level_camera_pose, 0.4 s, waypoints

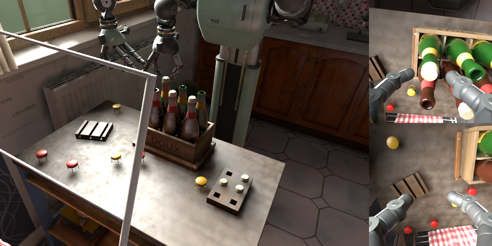R -241 425 971, 9 99 -4, 88 -10 -46, 45, tips 0 -32 145, 23 113 117, 0 31 146, -23 102 129. L -49 426 928, 1 100 2, 89 0 -45, 41, tips 0 30 145, 23 -100 131, 0 -29 147, -23 -85 142. Base. Camera 702, 3 57 82, 100 -5 0
R440606493509599496588490454045t500500500i500500500m500500500r500500500 L488607482501600502589500455041t500500500i500500500m500500500r500500500 B500500500

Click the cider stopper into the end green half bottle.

R441608492504600498588495453046i500495506 L481605485489599507588513454041i500498498r500463463
